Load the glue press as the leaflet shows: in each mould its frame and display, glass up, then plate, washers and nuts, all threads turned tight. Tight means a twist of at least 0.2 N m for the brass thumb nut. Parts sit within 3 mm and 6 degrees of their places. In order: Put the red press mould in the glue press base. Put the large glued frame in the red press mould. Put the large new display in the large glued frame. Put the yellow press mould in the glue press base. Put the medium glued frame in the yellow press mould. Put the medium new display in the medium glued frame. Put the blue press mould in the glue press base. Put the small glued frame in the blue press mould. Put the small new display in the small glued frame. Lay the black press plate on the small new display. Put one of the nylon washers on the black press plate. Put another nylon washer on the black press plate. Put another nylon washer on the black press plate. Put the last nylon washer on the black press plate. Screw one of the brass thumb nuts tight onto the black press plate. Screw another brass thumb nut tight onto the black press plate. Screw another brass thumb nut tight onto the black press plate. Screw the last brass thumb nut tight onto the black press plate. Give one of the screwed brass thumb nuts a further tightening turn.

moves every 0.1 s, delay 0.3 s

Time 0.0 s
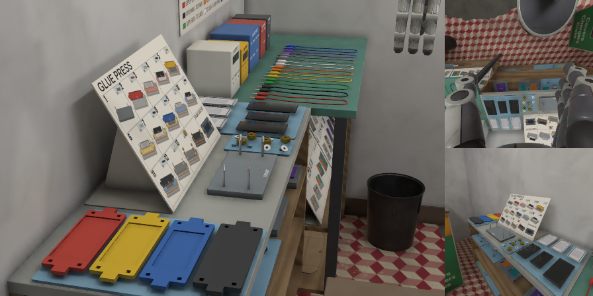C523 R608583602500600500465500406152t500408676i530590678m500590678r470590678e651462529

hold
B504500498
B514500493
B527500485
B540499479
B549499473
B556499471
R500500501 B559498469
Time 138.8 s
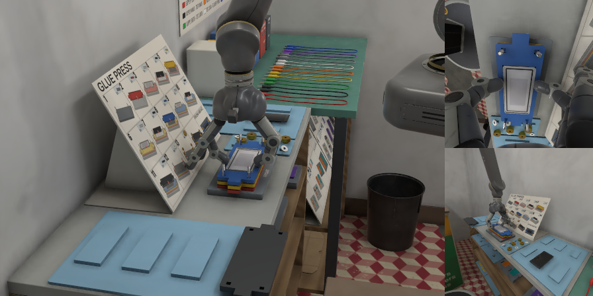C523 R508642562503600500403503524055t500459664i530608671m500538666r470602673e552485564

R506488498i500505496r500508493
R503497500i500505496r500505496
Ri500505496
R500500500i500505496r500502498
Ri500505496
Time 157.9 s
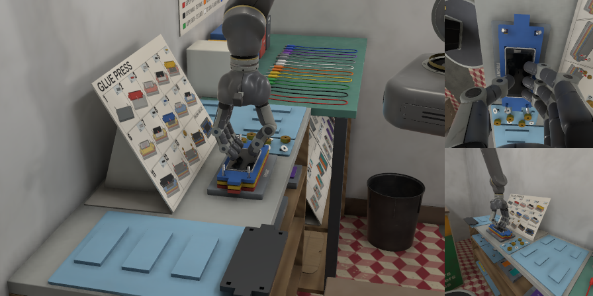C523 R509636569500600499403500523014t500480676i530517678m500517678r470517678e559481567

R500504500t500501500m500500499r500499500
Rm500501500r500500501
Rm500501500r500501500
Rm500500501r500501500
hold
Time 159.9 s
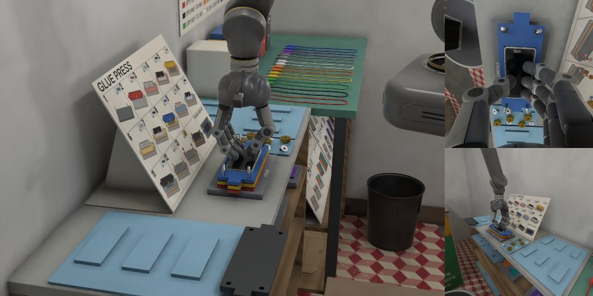C523 R510636569500600499403500523009t500483676i530515678m500515678r470515678e559481567

R500497500t500496500i500504500m500503500r500504500
R500495500t500488500i500512500m500512500r500512500
R500493500t500480500i500517500m500517500r500517500
R500492500t500476499i500519500m500518500r500519500
R500492500t500472500i500522501m500525500r500522501
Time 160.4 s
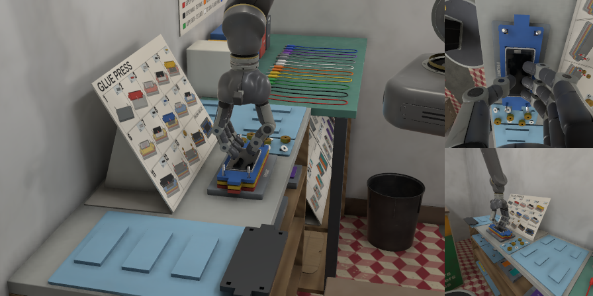C523 R509635569500600499403500523011t500482676i530516678m500516678r470516678e559480566

R501493500t500474500i500524501m500527500r500524501
R501494500t500481500i500521500r500521500
R500495500
R500496500t500495499
R500497500
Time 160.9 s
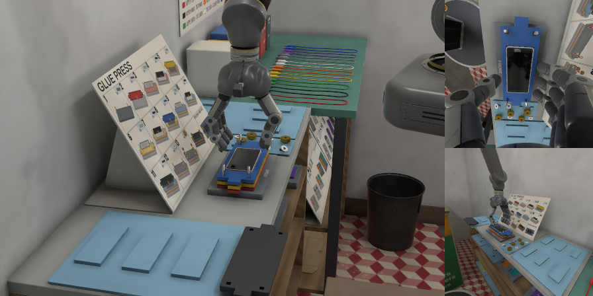C523 R510631569500600499403500523074t500450677i530545679m500547679r470545679e562478566

R500498500
hold
hold
R500499490t500506500i500496500m500496500r500496500e500499498
R501498477r500495500e500498492
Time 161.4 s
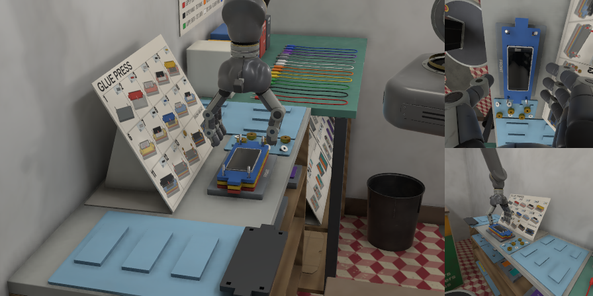C523 R510629568500600499403500523095t500439676i530558678m500558678r470558678e564477565

R501499464i500496500m500496500
R502501453t500501500i500500499m500499500r500499500
R502501446500501500500t500507500i500496500m500496500r500496500
R502502443t500502500i500499500m500499500r500499500
R502502443t500508500i500495500m500496500r500495500
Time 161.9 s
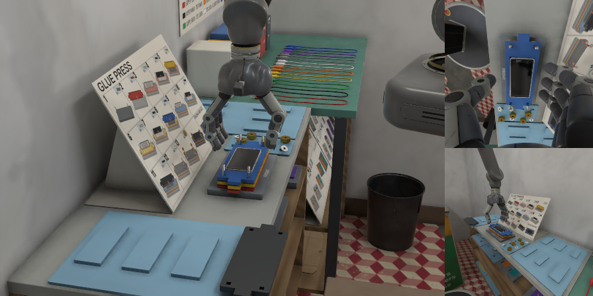C523 R510628559500600499403500523087t500444676i530555678m500554678r470554678e564476561

R502502443500500500500t500498500i500499500m500500499r500500499
R502502443t500498500r500501500
R502502443i500501500m500501500r500502500
R502502443
R502503443500501500500
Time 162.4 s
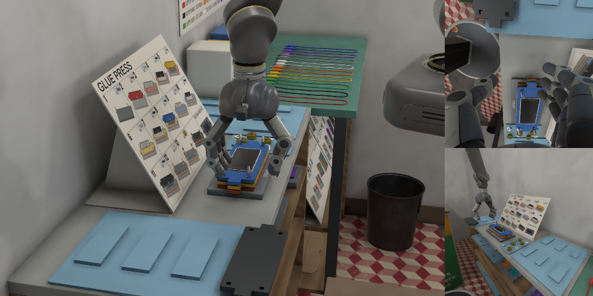C523 R511630528500600500403500524079t500449676i530551678m500551678r470550678e560476545

R502503443
R502505444
R501512451
R501519462
R501521479
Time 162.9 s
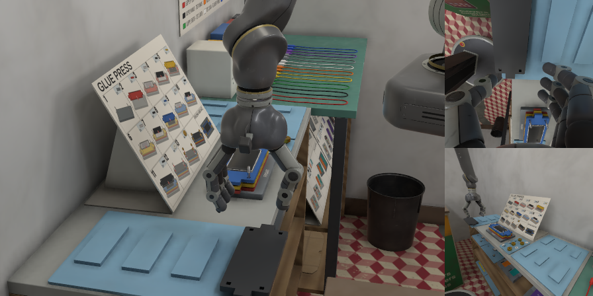C523 R512631495500600501403500525083t500446676i530552678m500552678r470552678e556479527

R501518493
R500510500
hold
hold
hold
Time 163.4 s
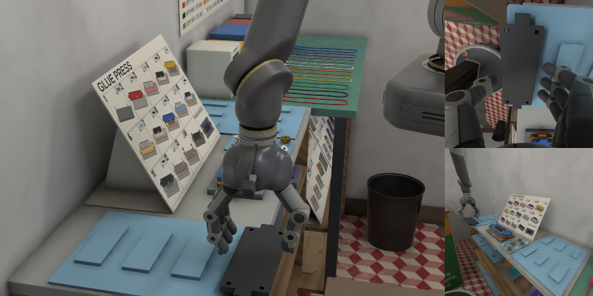C523 R512640478501600501403500525083t500446676i530552678m500552678r470552678e550487515

R500506500499500501500
R499512499499500502500
R500512499
R500510499
R500509500
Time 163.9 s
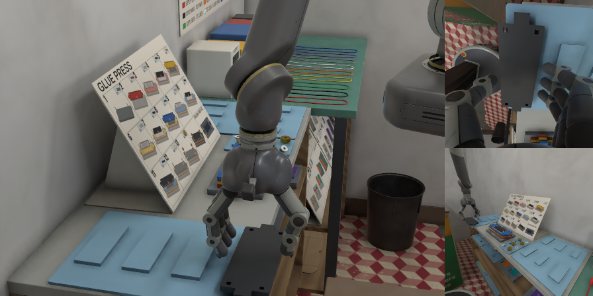C523 R512642478500600500403500525083t500446676i530552678m500552678r470552678e549488514

R500508501
R500505500
hold
hold
Rt500504500i500496500m500496500r500496500
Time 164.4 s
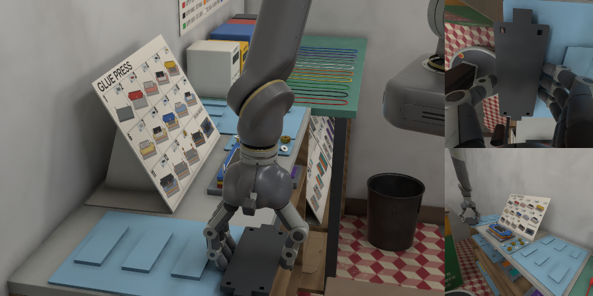C523 R512648478499600500403499525083t500446676i530552678m500552678r470552678e547492511

Rt500512500i500488500m500488500r500488500
Rt500507500i500488500
Rt500499500i500499500m500488500r500488500
Rt500505500i500499500m500499500r500499500
Rt500514498i500495499m500497499r500497499
